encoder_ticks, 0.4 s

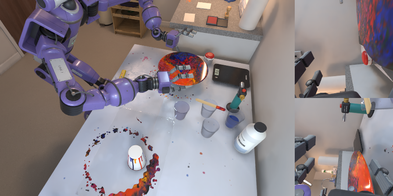R joints 88 66 -69 101 -36 -33 -149, 804 -72 888, 90 44 -3, -9 10 -99, 128. L joints 98 84 -90 109 -41 -48 50, 774 230 899, 97 -22 -1, -4 -11 -99, 128. Torso joints 291. Camera 807 -749 1542, -20 59 -78, 95 31 -1
3049,2798,1267,3194,1643,1676,356,128,3161,3000,1022,3291,1583,1507,2612,128,291

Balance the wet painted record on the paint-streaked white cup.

3049,2798,1268,3194,1642,1676,357,128,3170,2992,1023,3302,1619,1506,2583,128,291
